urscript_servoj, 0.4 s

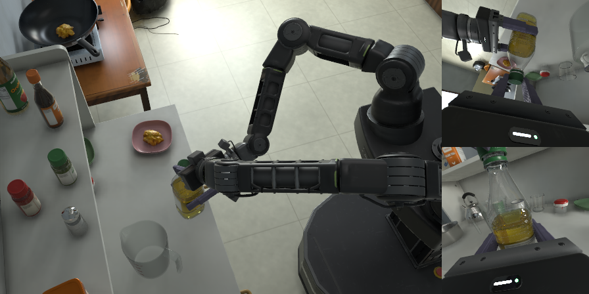R joints 49 73 44 104 -31 -42 129, 716 -139 855, 94 28 -17, 28 -96 0, 73. L joints -14 58 9 57 15 45 -63, 699 -141 1003, 26 -67 -69, 93 36 0, 35. Torso joints 548. Camera 801 535 2048, -16 -55 -82, -95 31 -1
servoj([0.8547, 1.2670, 0.7657, 1.8233, -0.5414, -0.7318, 2.2446]) # right
rq_move(87) # right
servoj([-0.2394, 1.0058, 0.1510, 0.9966, 0.2564, 0.7769, -1.1055]) # left
rq_move(173) # left
set_torso([0.548])

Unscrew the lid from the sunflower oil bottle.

servoj([0.8504, 1.2676, 0.7639, 1.8204, -0.5367, -0.7324, 2.2397]) # right
rq_move(100) # right
servoj([-0.6600, 0.8638, -0.2955, 1.3677, 0.2294, 0.3143, -0.4138]) # left
rq_move(255) # left
